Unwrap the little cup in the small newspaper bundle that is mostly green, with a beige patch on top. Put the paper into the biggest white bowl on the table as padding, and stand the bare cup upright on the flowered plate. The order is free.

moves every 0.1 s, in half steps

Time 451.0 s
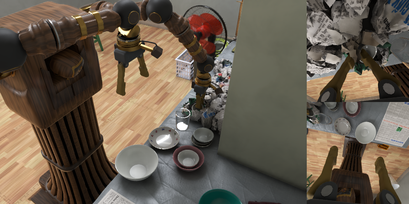C539 R480620419500600500442500419100e413565381 L545699487496600498451496413007e497584487

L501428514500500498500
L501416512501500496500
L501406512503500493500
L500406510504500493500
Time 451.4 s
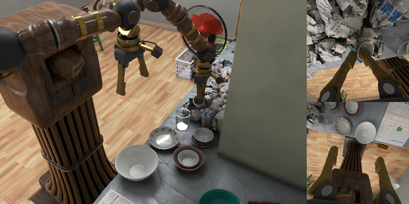C539 R480620419500600500442500419100e413565381 L545686489499600499451498413008e494574488

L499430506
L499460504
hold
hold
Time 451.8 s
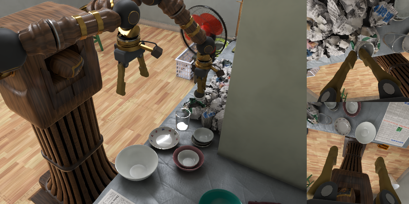C539 R480620419500600500442500419100e413565381 L546680489500600500451500413006e491568487

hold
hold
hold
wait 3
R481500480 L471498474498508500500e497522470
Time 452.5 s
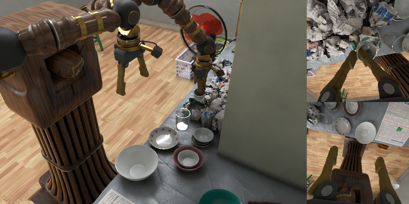C539 R480620419500600500442500419100e413565381 L546680489500600500451500413005e491568487

R466500459 L446500445497518503500
R453498439 L424502419497526505500
R447498432 L415502409497530505500
R447498432 L413504409497530505500
